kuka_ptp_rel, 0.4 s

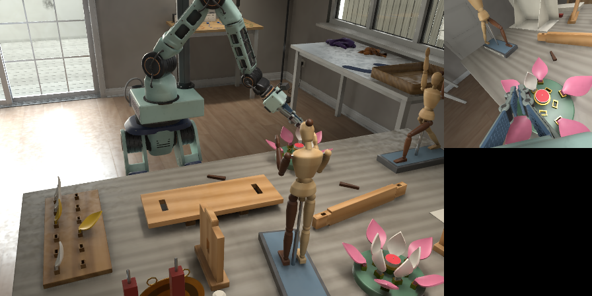R joints -44 35 20 128 23 -35 -20, 336 498 132, 46 62 -64, 78 -63 -4, 5. Torso joints 374. Base. Camera 1578 -352 790, -82 33 -46, 37 93 2

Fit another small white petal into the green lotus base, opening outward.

PTP_REL {A1 0.83, A2 3.77, A3 0.35, A4 -0.13, A5 -3.00, A6 -3.43, A7 1.36}
GRIP(0.0)
